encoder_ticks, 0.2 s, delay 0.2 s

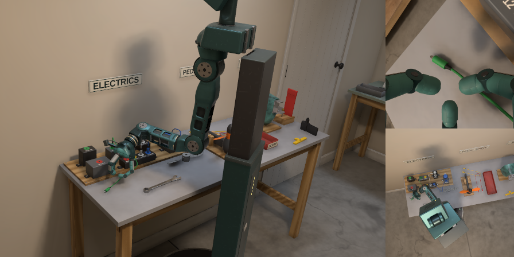R joints -1 -3 98 72 -82 97, 394 189 853, 10 54 -84, -12 -83 -54, 24, tips 0 -20 137, 18 10 137, -18 10 137. Torso joints 728. Base. Camera -431 1453 1773, 33 -85 -41, -91 -39 9
2032,2018,3161,2866,1121,3153,24,0,-20,137,18,10,137,-18,10,137,728,0,0,2048

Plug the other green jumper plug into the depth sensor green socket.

2025,2023,3146,2864,1129,3156,24,0,-21,137,18,11,137,-18,11,137,728,0,0,2048
